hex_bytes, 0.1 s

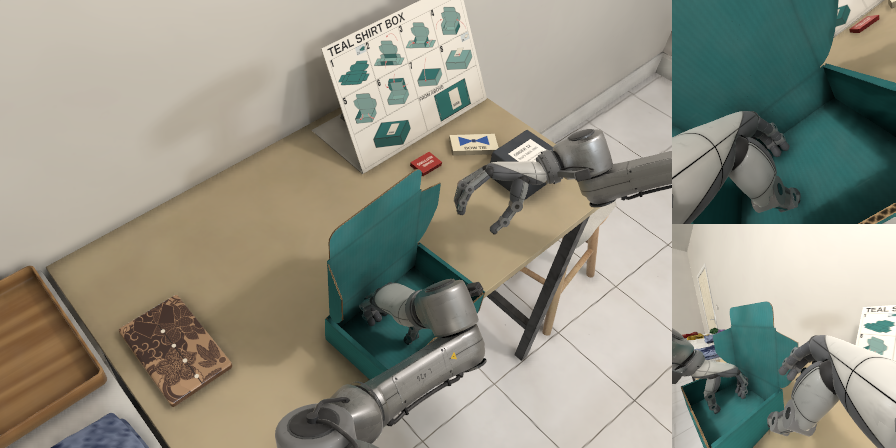R 281 994 849, -49 68 -54, -86 -32 39, 56, tips 13 14 134, 25 87 136, 7 87 135, -11 87 131. L 122 1130 693, 0 100 0, 70 1 -72, 56, tips 13 -14 134, 25 -87 135, 7 -87 135, -11 -87 132. Base. Camera 1148, 1 77 64, 100 -1 0

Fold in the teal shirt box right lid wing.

7F481F7E37B585E8C874B800800800800800800800800800800800800800800800800800800776800800800800800800800800800800800800800800800
